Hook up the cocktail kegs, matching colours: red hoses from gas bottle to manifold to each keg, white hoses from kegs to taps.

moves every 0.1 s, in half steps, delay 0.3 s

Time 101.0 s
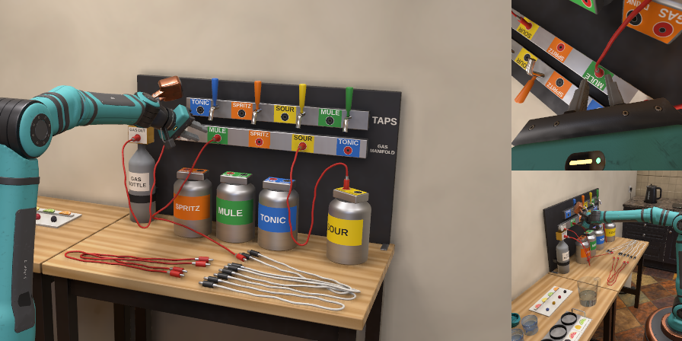C514 R462594762569540560435571527031

R519522448514538518500
R521522452514538516500
R523522453514540516500
R523524453514540516500
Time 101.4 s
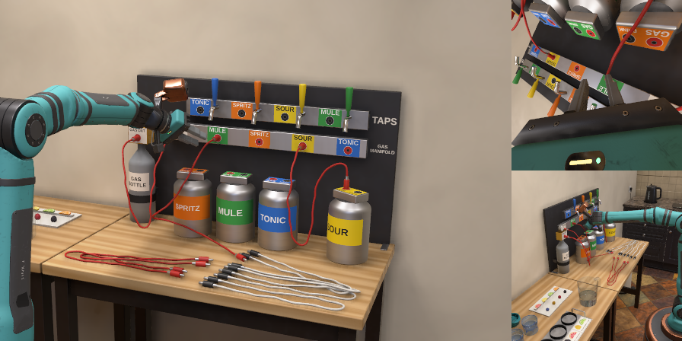C514 R463597752576545547436559549031

R523526453514540514500
R522528455514540514500
R522528455514540514500
R524530457514540514500
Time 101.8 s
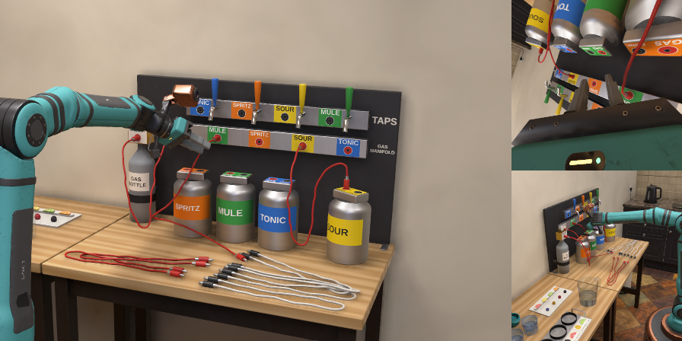C514 R467602744581550532444547568031

R524530455514540512500
R524532457514540512500
R524532457514540512500
R524532459514542512500
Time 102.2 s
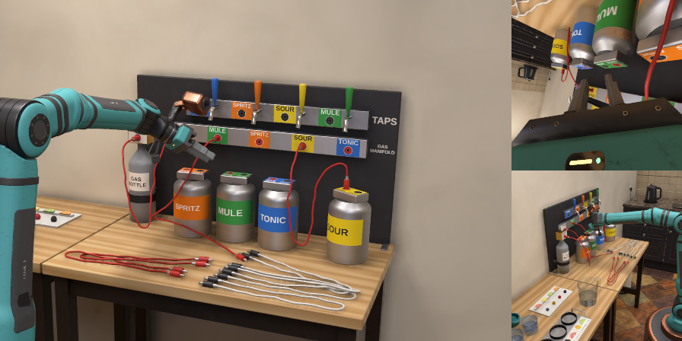C514 R472607736582555517459535584031

R522534459514542512500
R522534459512542512500
R522536461512540512500
R522538461512540512500
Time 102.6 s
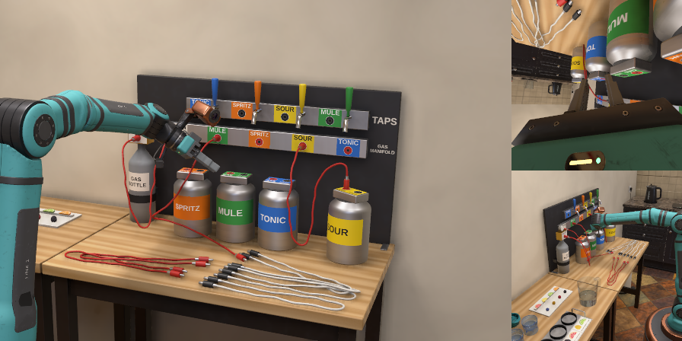C514 R476614728580560502480524595031

R522538461515540510500
R519540462515542510500
R519542464513542510500
R521544465513542510500
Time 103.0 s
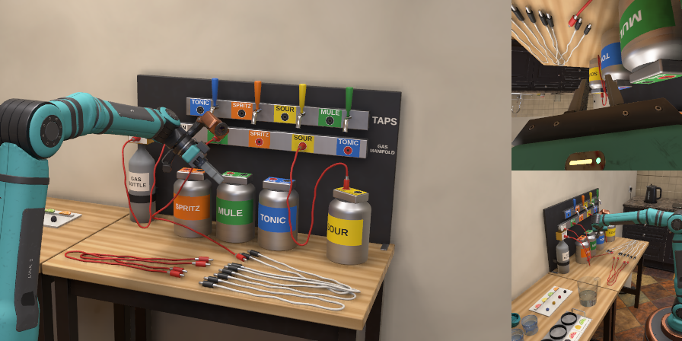C514 R481621721574567487503515599031

R519546466513540510500
R519548466513542510500
R517556468513542510500
R518564470513542510500
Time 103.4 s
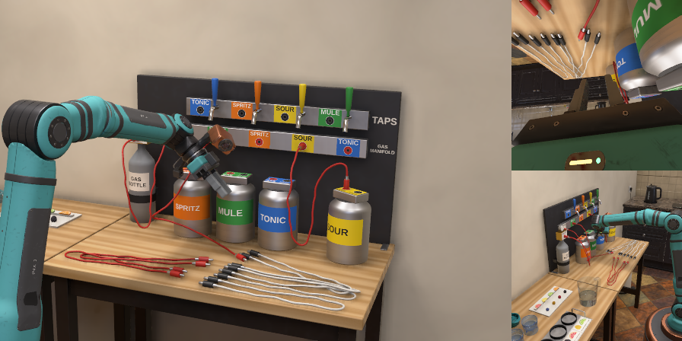C514 R485629715564573476528507596031

R516572474513538508500
R511582481509532507500
R506582487505522505500
R501574494
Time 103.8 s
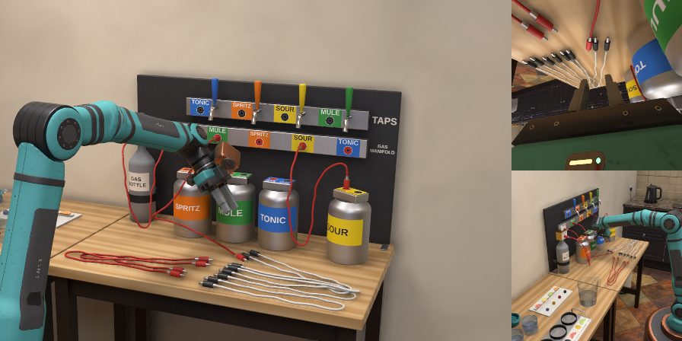C514 R488638710554578468549502587031

R498552498
R498526498
hold
hold
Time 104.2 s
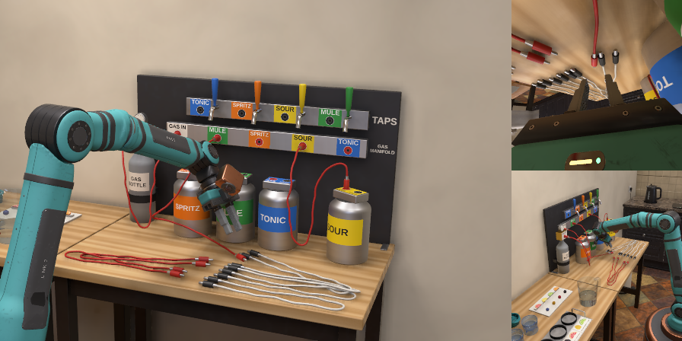C514 R490654707544582463564500576031

hold
R502512502
R508526503
R512540504
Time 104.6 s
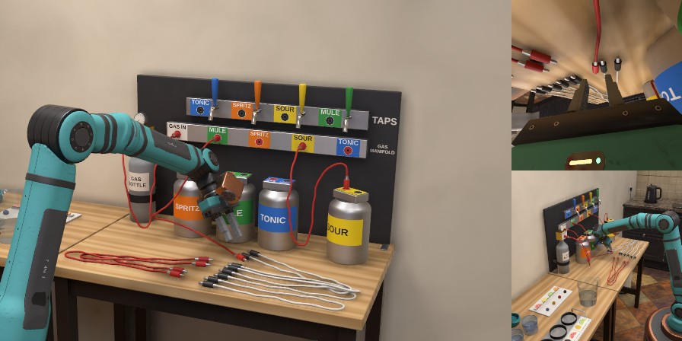C514 R490658707544582463564500576031

R510540503498502498500
R506536501
R502530500
R500520498
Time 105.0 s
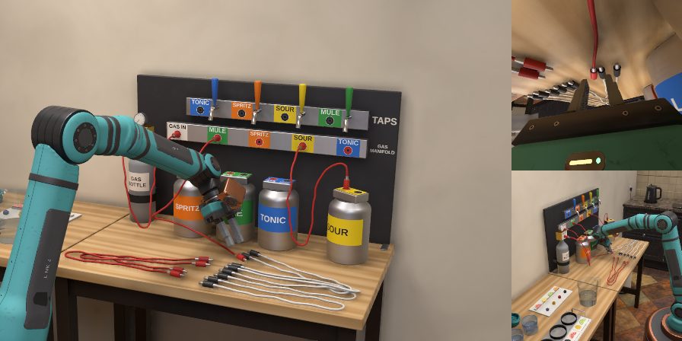C514 R492663708544582463564500576031

R496514497
R491508491
R486504484
R483498479
